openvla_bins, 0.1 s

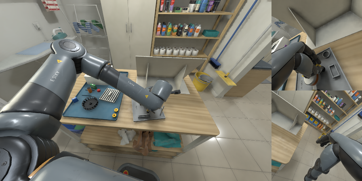R 488 4 193, 0 70 72, 25 -69 68, 96, tips 17 -13 122, 29 106 123, 6 107 125, -18 107 121. L 106 58 587, 4 69 72, 25 69 -68, 5, tips 16 -35 123, 24 -56 125, 6 -58 124, -14 -42 56. Base. Head 15 45. Camera 511, 0 -70 -71

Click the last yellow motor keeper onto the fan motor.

128 128 128 128 128 128 255 128 128 128 128 128 128 128 128 128 128 128 128 128 129 129 128 128 128 0 128 128 128 128 128 128 128 128 128 128 128 128 128 128 128 128 128
